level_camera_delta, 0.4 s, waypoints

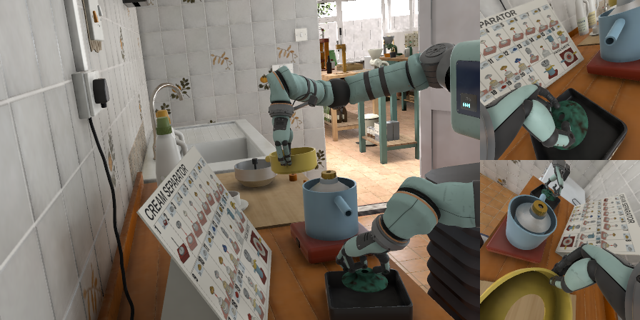R 92 311 1232, 8 97 24, -34 26 -90, 0, tips 12 32 104, 19 43 105, 6 44 105. L 189 438 831, 14 93 34, 95 -3 -31, 18, tips 14 -18 91, 14 -59 92, 5 -38 53. Base. Camera 502, -2 23 97, 100 10 0

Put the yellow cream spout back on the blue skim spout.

R531447372502530500500t501514495i499495498m499494497 L500500500500500500485t501490496i502510495m500500500
